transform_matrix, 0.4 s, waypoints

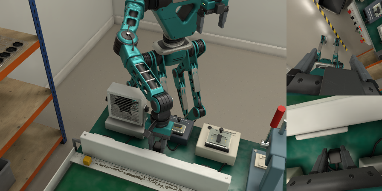R 606 -393 801, 8 -8 -99, -70 -72 0, 35. L 345 -37 1094, 0 0 -100, 0 -100 0, 94. Camera 1281 -762 1741, -68 31 -66, 41 91 1
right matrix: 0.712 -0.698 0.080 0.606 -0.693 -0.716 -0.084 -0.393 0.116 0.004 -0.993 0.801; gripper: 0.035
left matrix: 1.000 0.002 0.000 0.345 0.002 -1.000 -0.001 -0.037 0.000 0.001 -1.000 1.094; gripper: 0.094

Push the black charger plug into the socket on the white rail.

right matrix: 0.655 -0.705 0.270 0.604 -0.652 -0.709 -0.269 -0.389 0.382 0.000 -0.924 0.819; gripper: 0.024
